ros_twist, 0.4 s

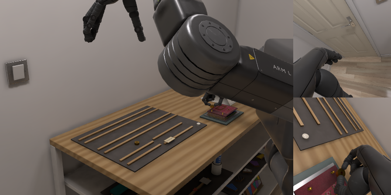R 128 -688 57, 1 3 -100, 100 -8 1, 7, tips 18 31 107, 18 61 108, 6 45 63, -10 43 56, -22 42 51. L 466 82 531, 0 0 -100, -100 0 0, 96, tips 15 12 123, 21 -106 124, 4 -106 125, -13 -107 122, -28 -104 102. Base. Camera 331 787 646, 8 -93 -35, -100 -9 0

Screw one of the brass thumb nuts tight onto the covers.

right_twist: {linear: {x: 0.004, y: 0.019, z: -0.008}, angular: {x: 0.02, y: 0.01, z: 0.02}}
right_gripper: {position: 0.000}
right_thumb: {thumb_x: 0.000, thumb_y: 0.000, thumb_z: 0.000}
right_index: {index_x: 0.000, index_y: 0.000, index_z: 0.000}
right_middle: {middle_x: 0.000, middle_y: 0.000, middle_z: 0.000}
right_ring: {ring_x: 0.000, ring_y: 0.000, ring_z: 0.000}
right_little: {little_x: 0.000, little_y: 0.000, little_z: 0.000}
left_twist: {linear: {x: 0.000, y: 0.000, z: 0.000}, angular: {x: 0.00, y: 0.00, z: 0.00}}
left_gripper: {position: 0.096}
left_thumb: {thumb_x: 0.000, thumb_y: 0.000, thumb_z: 0.000}
left_index: {index_x: 0.000, index_y: 0.000, index_z: 0.000}
left_middle: {middle_x: 0.000, middle_y: 0.000, middle_z: 0.000}
left_ring: {ring_x: 0.000, ring_y: 0.000, ring_z: 0.000}
left_little: {little_x: 0.000, little_y: 0.000, little_z: 0.000}
cmd_vel: {linear: {x: 0.000, y: 0.000}, angular: {z: 0.000}}
